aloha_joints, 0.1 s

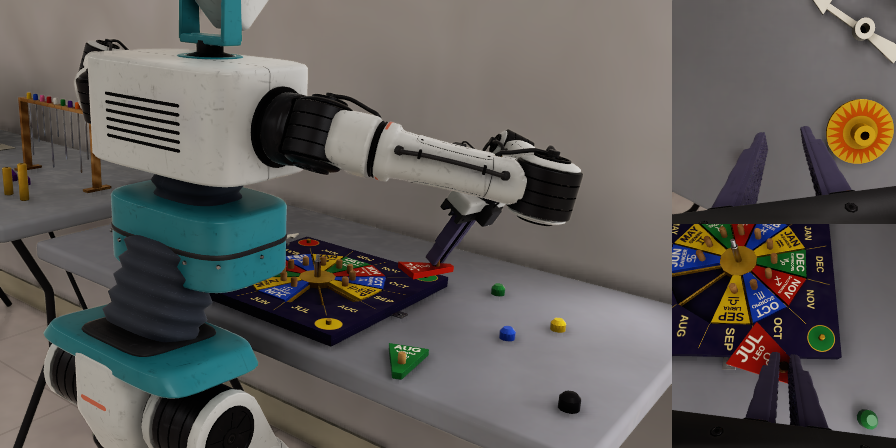R joints 67 66 -73 105 -75 69 -50, 441 -219 99, 3 51 -86, 99 -12 -4, 12. L joints 101 58 -116 75 102 -74 -36, 518 435 79, 2 -4 -100, -76 -64 1, 42. Torso joints 297. Base. Camera -773 -906 573, 76 58 -29, 62 -79 4
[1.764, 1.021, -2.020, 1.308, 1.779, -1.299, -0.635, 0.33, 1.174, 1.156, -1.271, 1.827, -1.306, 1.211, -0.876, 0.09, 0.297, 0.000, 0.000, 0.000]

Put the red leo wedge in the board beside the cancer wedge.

[1.708, 0.994, -2.000, 1.114, 1.793, -1.311, -0.794, 0.33, 1.187, 1.097, -1.290, 1.862, -1.291, 1.258, -0.944, 0.00, 0.297, 0.000, 0.000, 0.000]
